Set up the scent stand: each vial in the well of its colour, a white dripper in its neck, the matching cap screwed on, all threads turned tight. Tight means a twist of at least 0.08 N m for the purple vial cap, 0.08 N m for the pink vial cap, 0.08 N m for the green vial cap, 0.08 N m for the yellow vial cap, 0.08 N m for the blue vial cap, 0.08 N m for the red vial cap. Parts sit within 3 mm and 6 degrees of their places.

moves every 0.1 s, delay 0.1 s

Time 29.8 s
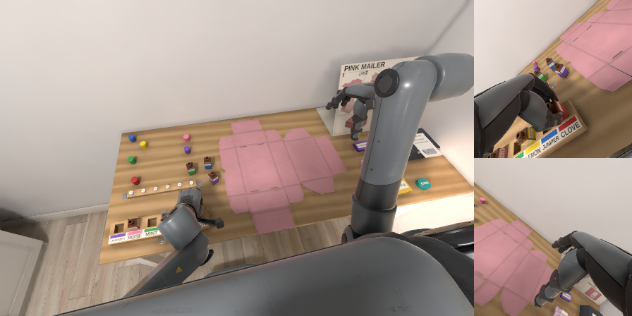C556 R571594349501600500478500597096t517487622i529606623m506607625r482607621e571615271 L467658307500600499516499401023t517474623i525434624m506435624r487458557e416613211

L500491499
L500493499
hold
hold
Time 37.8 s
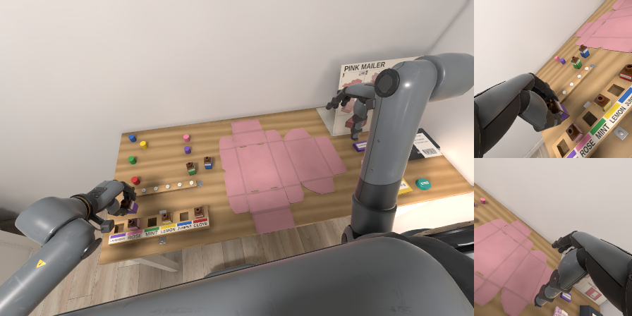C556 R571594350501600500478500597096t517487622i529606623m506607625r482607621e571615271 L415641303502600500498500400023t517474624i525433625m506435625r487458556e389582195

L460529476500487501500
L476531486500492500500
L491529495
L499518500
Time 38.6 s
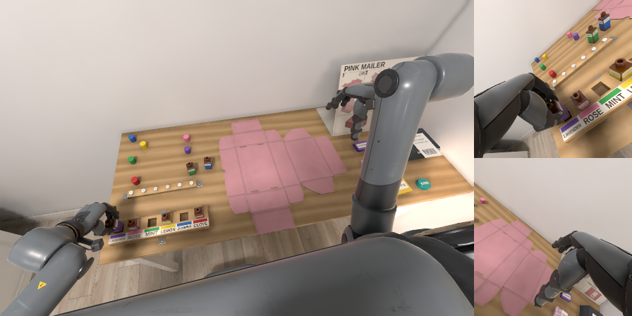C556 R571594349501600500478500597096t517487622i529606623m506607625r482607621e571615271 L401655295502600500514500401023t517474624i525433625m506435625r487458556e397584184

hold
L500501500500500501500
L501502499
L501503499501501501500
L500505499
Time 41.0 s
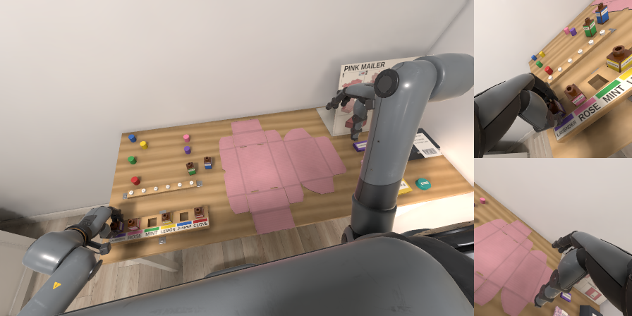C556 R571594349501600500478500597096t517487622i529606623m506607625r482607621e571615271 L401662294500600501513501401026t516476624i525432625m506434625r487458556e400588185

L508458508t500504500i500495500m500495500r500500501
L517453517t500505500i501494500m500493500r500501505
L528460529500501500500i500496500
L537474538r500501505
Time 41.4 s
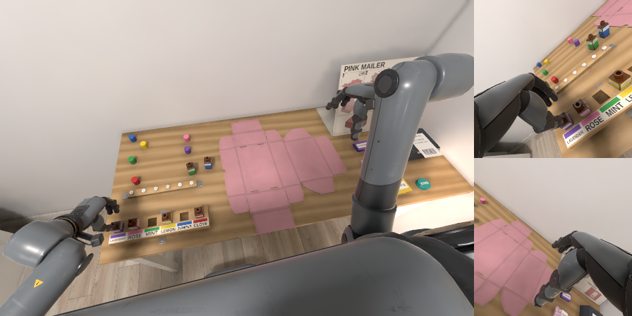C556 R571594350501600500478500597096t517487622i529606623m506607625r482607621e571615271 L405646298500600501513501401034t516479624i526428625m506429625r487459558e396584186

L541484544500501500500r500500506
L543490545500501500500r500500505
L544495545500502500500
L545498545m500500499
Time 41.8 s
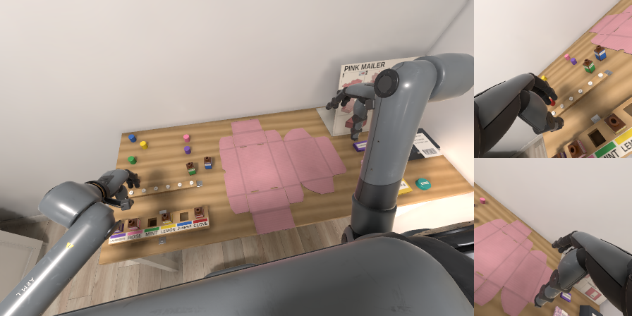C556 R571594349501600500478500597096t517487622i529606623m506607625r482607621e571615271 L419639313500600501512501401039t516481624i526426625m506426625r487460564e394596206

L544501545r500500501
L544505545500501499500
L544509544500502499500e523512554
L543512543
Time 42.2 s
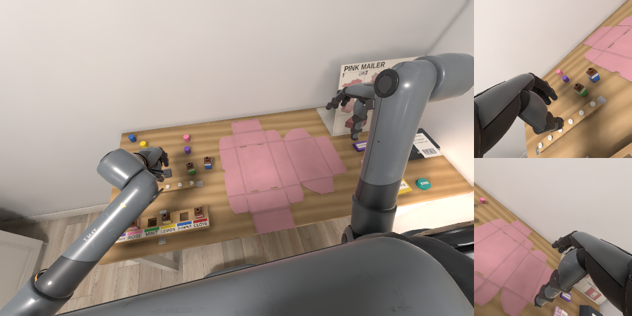C556 R571594349501600500478500597096t517487622i529606623m506607625r482607621e571615271 L440639335500600500510500400039t516481624i526426625m506426624r487460567e402607231

L541518543
L538523539501501500500
L530524530
L520522520
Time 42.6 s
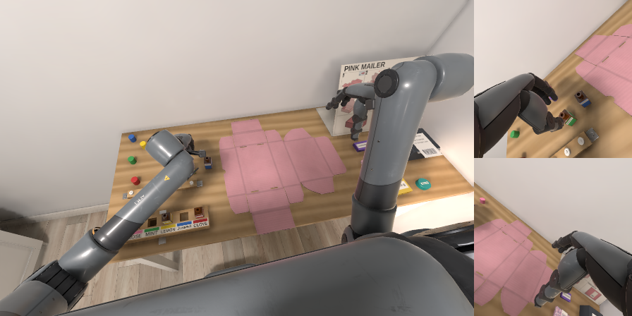C556 R571594349501600500478500597096t517487622i529606623m506607625r482607621e571615271 L458646353500600499508499400039t516481624i526426625m506426624r487459567e414609252

L509514510
hold
hold
L499501499500500499500
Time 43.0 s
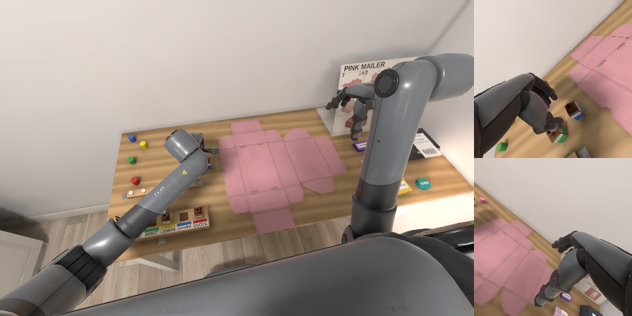C556 R571594349501600500478500597096t517487622i529606623m506607625r482607621e571615271 L464652359500600500507500400039t516481624i526426625m506426624r487459567e420609257

hold
hold
L505505500
L510512500
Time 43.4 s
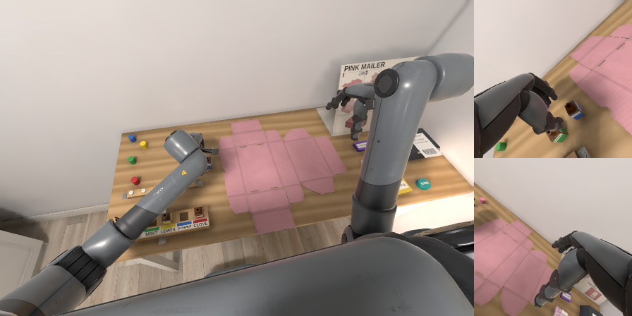C556 R571594349501600500478500597096t517487622i529606623m506607625r482607621e571615271 L464652359500600500507500400039t516481624i526426625m506426624r487459567e419610256

L514518500
L514522501500501500500t500497500i500503500m500502500
L510521501t500495500i499505500m500504500
L505517500t500495500i499505500m500504500
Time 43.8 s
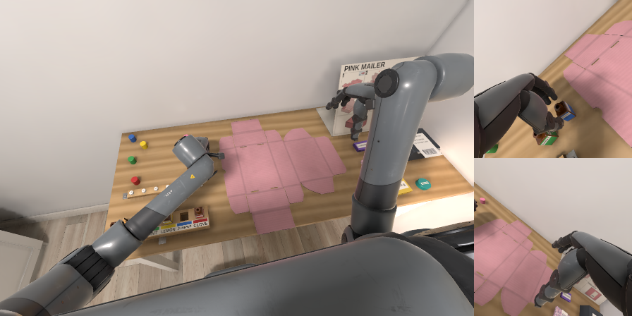C556 R571594349501600500478500597096t517487622i529606623m506607625r482607621e571615271 L469659359500600500507500400038t516481624i526426625m506426624r487459567e424611257

L502509500t500495500i499506500m500504500
Lt500496500i499506500m500504500
Lt500496500i499506500m500504500
Lt500501500i500501500m500504501
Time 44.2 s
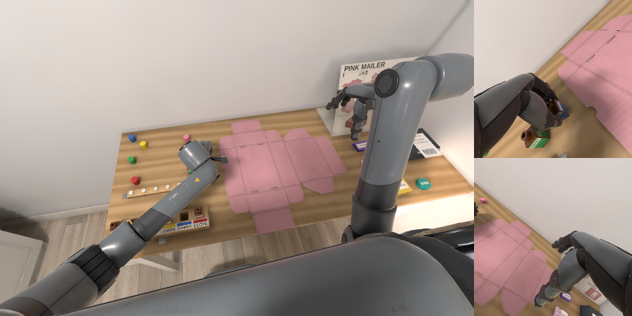C556 R571594349501600500478500597096t517487622i529606623m506607625r482607621e571615271 L470664359500600500507500400027t516475624i525433625m506431624r487459567e425611257

Lm500504500
Lt501495499i500504499m500501500
Lt501488497i499508498m500502498r500500498
Lt502482496i499510498m500504498r500500497
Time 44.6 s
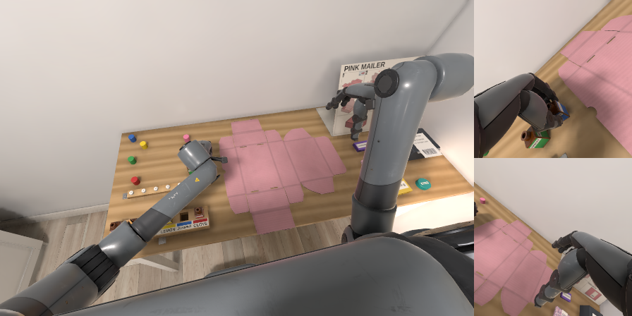C556 R571594349501600500478500597096t517487622i529606623m506607625r482607621e571615271 L470664359500600500507500400026t516477624i525434625m506434625r487459567e425611257

L500498499t502482495i499510497m500506497
L499489498t502483496r500500497
L498480493r500500497e491499497
L493478476500498500500e484502483
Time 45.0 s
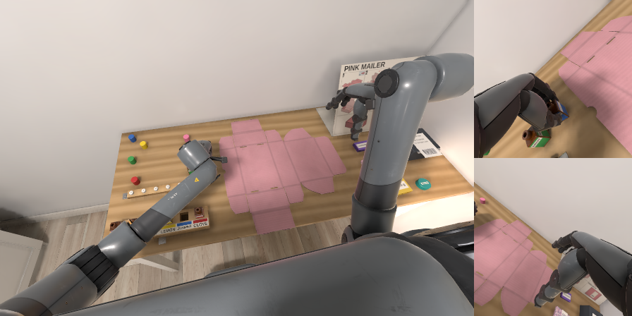C556 R571594349501600500478500597096t517487622i529606623m506607625r482607621e571615271 L470662359500600500507500400023t516474623i525435625m506434624r487459564e425611257

L487481457500497500500r500500497
L483485446500496500500
L482490442500496500500
L482495442499496500500r500499497
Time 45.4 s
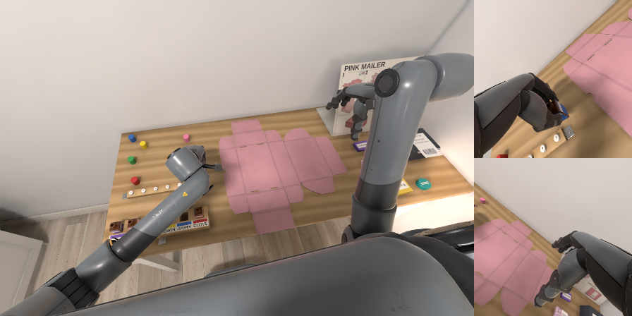C556 R571594349501600500478500597096t517487622i529606623m506607625r482607621e571615271 L465654343501600500510500401023t516474623i525435625m506434624r487459560e417613244

L483498442499495501500e482495446
L483500442499495501500
L483503444499496500500
L487507456r500499499
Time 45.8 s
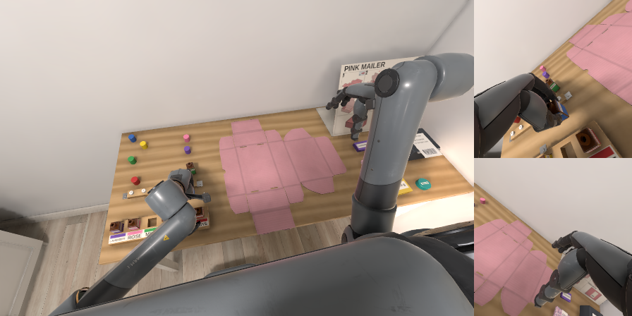C556 R571594349501600500478500597096t517487622i529606623m506607625r482607621e571615271 L458652319500600500517500401023t516474623i525435625m506434624r487458557e410611220

L491509470500499500500
L496507485
hold
hold
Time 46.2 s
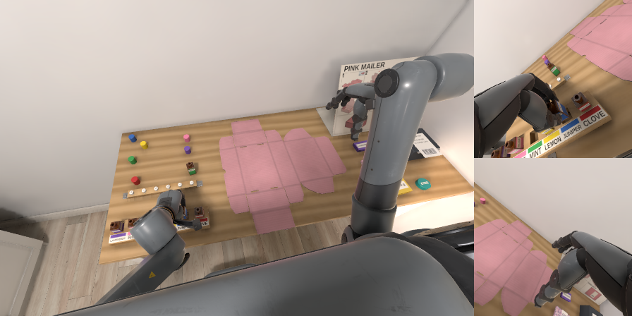C556 R571594350501600500478500597096t517487622i529606623m506607625r482607621e571615271 L454655305501600500520500402023t516474623i525435625m506434624r486458556e407606206

hold
hold
L500501500
L500502501
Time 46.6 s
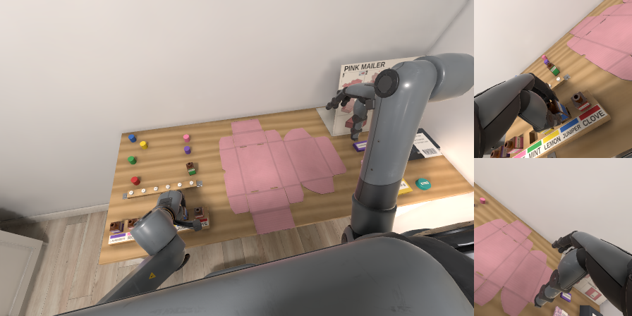C556 R571594349501600500478500597096t517487622i529606623m506607625r482607621e571615271 L454655305501600500520500402023t516474623i525435625m506434624r486457556e407606206

L500504501
L500505500
L500506499
L500506499
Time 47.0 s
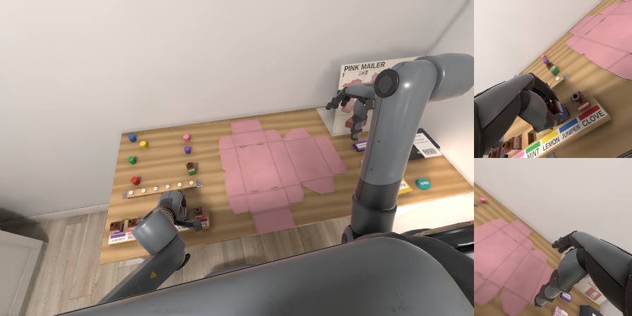C556 R571594349501600500478500597096t517487622i529606623m506607625r482607621e571615271 L454657305501600500519500402023t516474623i525435625m506434624r486457556e407607206

L500506500
L500506500
L499505500
L499505500
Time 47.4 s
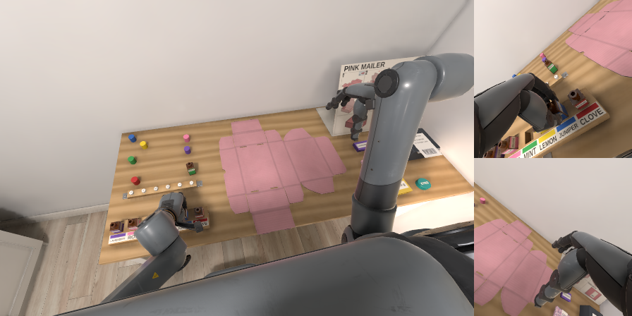C556 R571594349501600500478500597096t517487622i529606623m506607625r482607621e571615271 L454660305501600500520500402023t516474623i525435625m506434624r486457556e408607206

L500506500
L500505500e499500502
L500504500e498500502
L500502500e499500501
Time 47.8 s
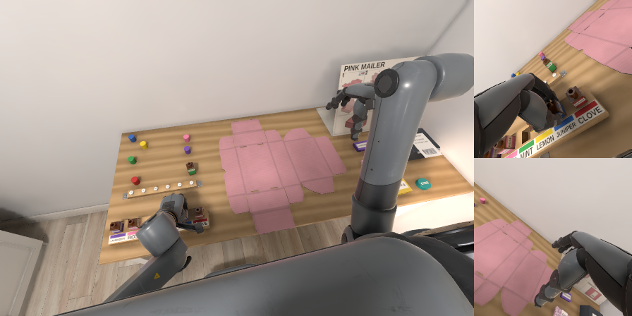C556 R571594350501600500478500597096t517487622i529606623m506607625r482607621e571615271 L454662305500600500520500402023t516474623i525435625m506434624r486457556e408607206

L500501500
hold
hold
L500501500500499500500t502490498i500506499m500503499
Lt500498500i500501500m500501500
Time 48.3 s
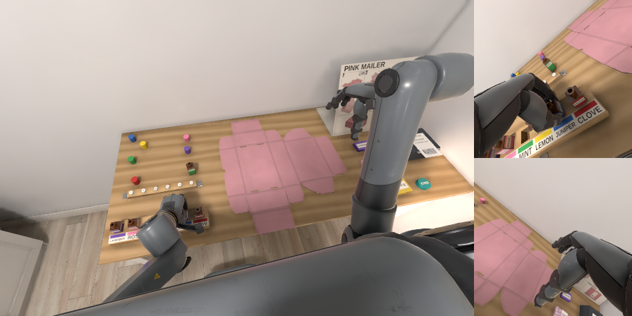C556 R571594350501600500478500597096t517487622i529606623m506607625r482607621e571615271 L454663305501600500520500402023t516474623i525435625m506434624r486457556e408607206

Lt500501500i500499500m500499500
L500498500t500501500i500499500m500498500
L500485500t500502500i500498500m500498500
L500469501t500502500i500497500m500497500
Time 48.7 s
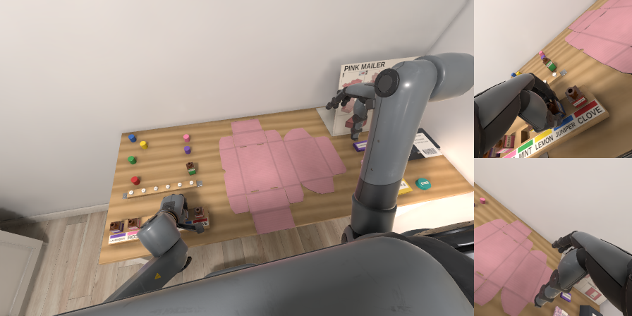C556 R571594350501600500478500597096t517487622i529606623m506607625r482607621e571615271 L454662305501600500520500402027t516476624i525434625m506433624r486457556e408607206

L499455508t501506500i501492500m500494500r500501503
L497450518500498500500t501504499m500495500r500502506e497505524
L495458536500496500500t501503500r500502508e502510542
L493473552499495501500i500499499
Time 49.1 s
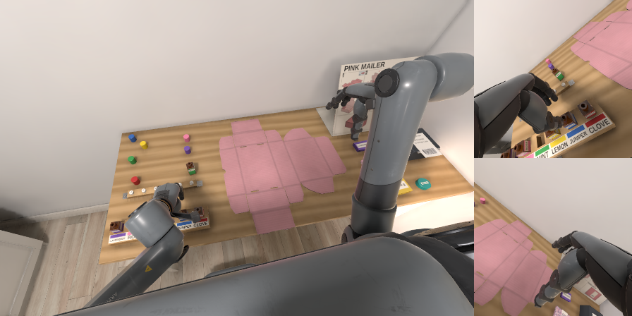C556 R571594350501600500478500597096t517487622i529606623m506607625r482607621e571615271 L453645309501600501521500402037t516480624i526427625m506427624r487459559e407607211

L492489560499494501500r500500504
L492502562500494500500t500499500r500500503
L492516559501494500500
L492527552501494500500e511498538
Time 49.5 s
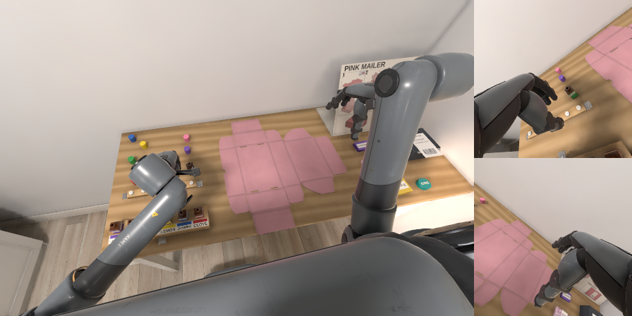C556 R571594349501600500478500597096t517487622i529606623m506607625r482607621e571615271 L450639333500600499529499404038t517481624i526426624m506426624r487460566e412612234

L493531538501496500500
L495528523501498500500
L498518510501499500500
L500507502
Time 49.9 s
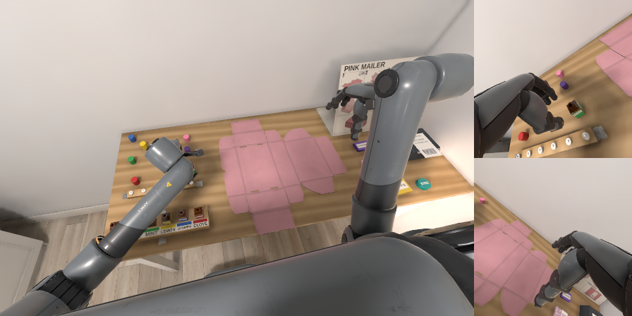C556 R571595349501600500478500597096t517487622i529606623m506607625r482607621e571615270 L448651350500600499535499406038t517480624i526426624m506426624r487460567e416612246

hold
hold
L505507501
L510513503500499500500
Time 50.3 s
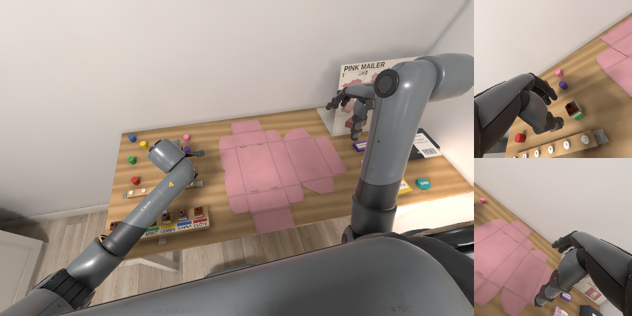C556 R571594350501600500478500597096t517487622i529606623m506607625r482607621e571615271 L447652351500600500536500407038t517480624i526426624m506426624r487460567e416612247

L513518504
L513521504t500497500i500502500m500502500
L510521503t500495500i500504500m500504500
L505517502m500504500
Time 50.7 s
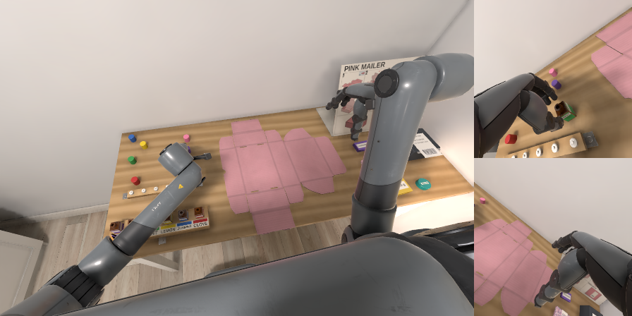C556 R571594349501600500478500597096t517487622i529606623m506607625r482607621e571615271 L452659352500600500536500407037t517480624i526426624m506427624r487460567e420613248

L501509501t500496500i500504500m500504500
Lt500496500i500504500m500504500
L500500499t500496500m500504500
Lt500501500i500504500m500504500
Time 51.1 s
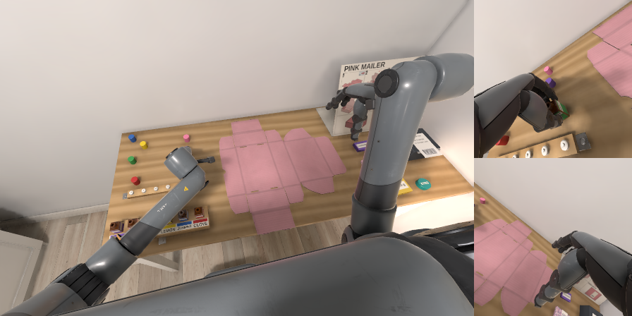C556 R571594349501600500478500597096t517487622i529606623m506607625r482607621e571615271 L454664353500600500536500407027t517475624i525431624m506432624r487460567e422613249

Lt500498499i500500501m500501500
Lt501491498i500502500m500502499r500500498
Lt501484496i500504499m500504498r500500497
Lt501484496i500507498m500506498
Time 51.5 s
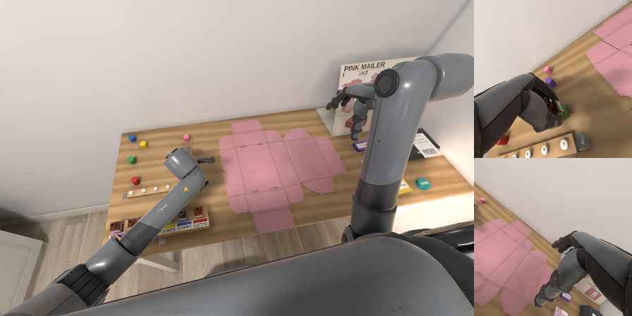C556 R571594349501600500478500597096t517487622i529606623m506607625r482607621e571615271 L454664353500600500536500407026t517475623i525432625m506433625r487460566e422613248

L500498500t501485496i499508497m500508497r500500497
L500490500r500500497
L499479498
L494469488500501500500r500500497e487498492
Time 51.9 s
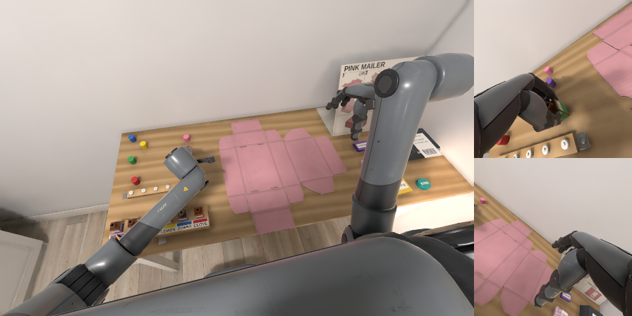C556 R571594349501600500478500597096t517487622i529606623m506607625r482607621e571615271 L454662352500600500536500407023t516473623i525433624m506433624r487460563e422613248

L487464475500503501500
L480470461500504501500
L476480452500505500500r500499497
L474489447500506500500
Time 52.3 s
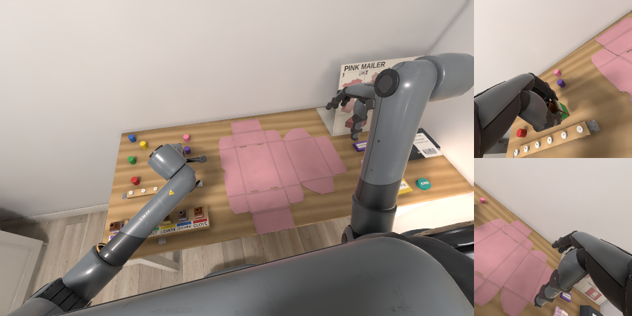C556 R571594349500600500478500597096t517487622i529606623m506607625r482607621e571615271 L449649343500600500533501406023t516473623i525433624m506433624r487460560e414612240

L474494446500506501500
L473498446500506501500e472476440
L473502446500506500500r500499499e474468439
L474508448500505500500e481464440
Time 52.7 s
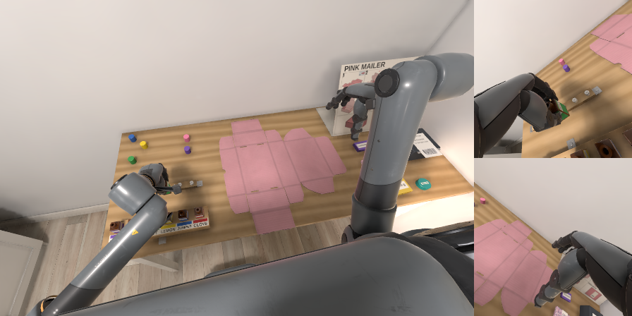C556 R571594349500600500478500597096t517487622i529606623m506607625r482607621e571615271 L437646320499600502525502403023t516473623i525433624m506433624r487459557e403606215

L476514452500504500500
L485520468500503500500
L493523484
L497516495
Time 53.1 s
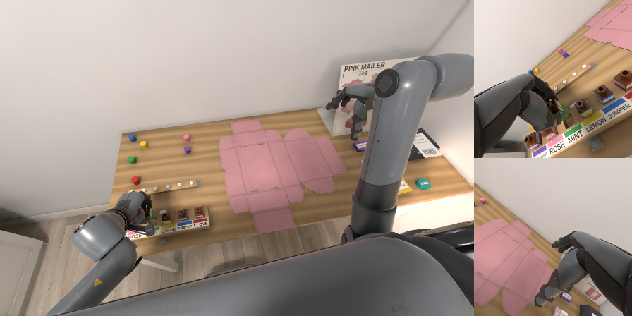C556 R571594350501600500478500597096t517487622i529606623m506607625r482607621e571615271 L428651301500600502518502402023t516473623i525433624m506433624r486458556e398592194

hold
L500501500
hold
hold
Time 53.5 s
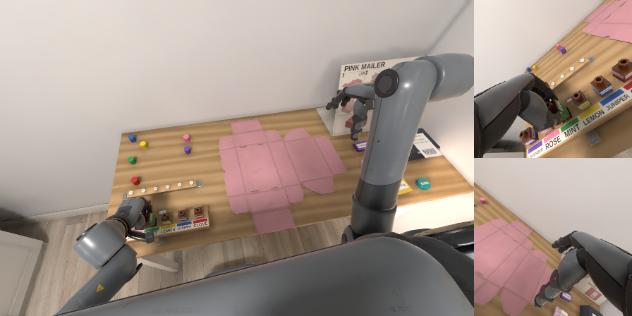C556 R571595349501600500478500597096t517487622i529606623m506607625r482607621e571615271 L427656299499600502518502402023t516473623i525433624m506433624r486458556e399592191

L501501500500500501500
L502503500499500502500
L501504500
L500505500500500501500
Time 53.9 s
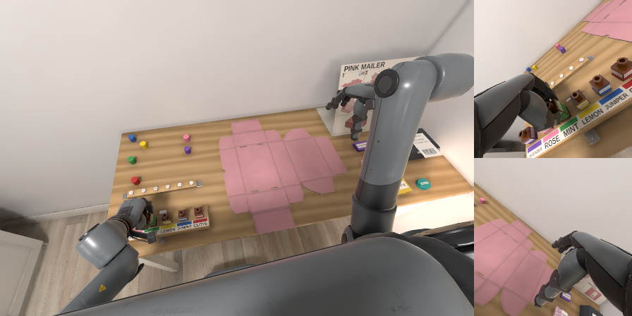C556 R571594349501600500478500597096t517487622i529606623m506607625r482607621e571615271 L428656299498600501518502402023t516473623i525433624m506433624r486458556e399593192

L500505500
L500505500
L500505500
L500506500
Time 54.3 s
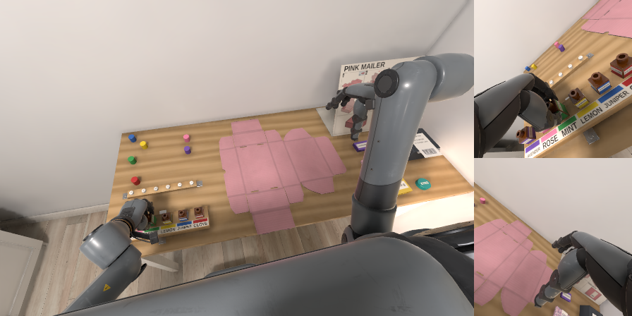C556 R571594350501600500478500597096t517487622i529606623m506607625r482607621e571615271 L428658299497600501518502402023t516473623i525433624m506433624r486458556e400594192

L500506500
L500505500
L500505500
L500505500
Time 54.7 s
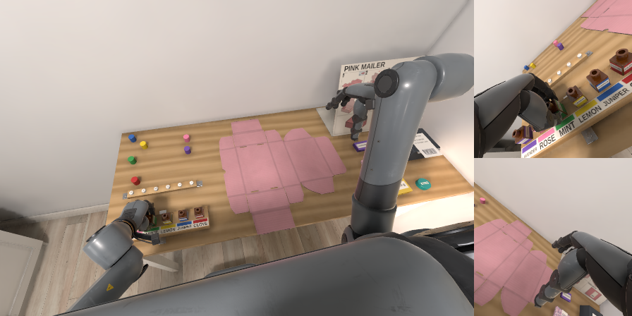C556 R571594349501600500478500597096t517487622i529606623m506607625r482607621e571615271 L428661299497600502518502402023t516473623i525433624m506433624r486458556e401595192

L500504500
L500502500
L500501500
hold
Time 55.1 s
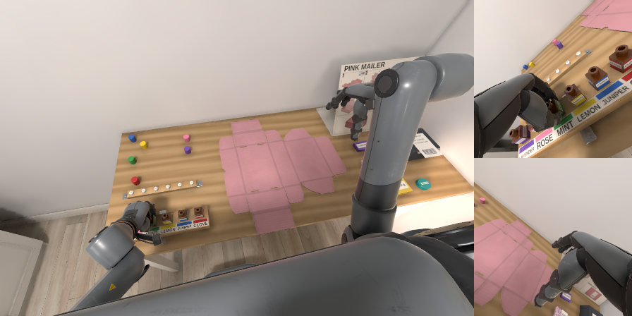C556 R571594349501600500478500597096t517487622i529606623m506607625r482607621e571615271 L428663299497600501518502402023t516473623i525433624m506433624r486458556e402596192

hold
Lt502491498i500504499m500505498
Lt500499500i500501500m500501500
Lt500501500i500499500m500499500
L500499500t500501500i500499500m500498500
L500491500t500502500i500498500m500498500
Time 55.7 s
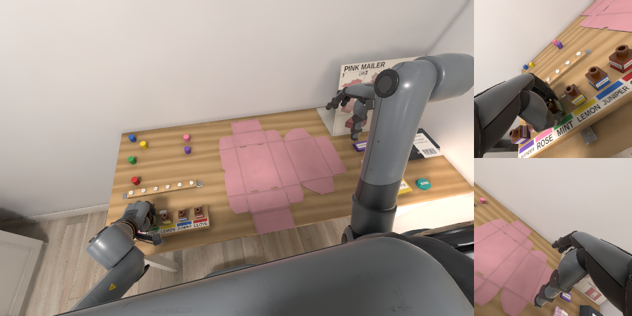C556 R571594349501600500478500597096t517487622i529606623m506607625r482607621e571615271 L428663299497600502518502402025t517474623i525432624m506432624r486458556e402596192

L500480500t500502500i500497500m500497500
L500473500t500506500i500495500m500496500r500501503e489490500
L500472500t500505500m500496500r500501505
L500482500r500501505
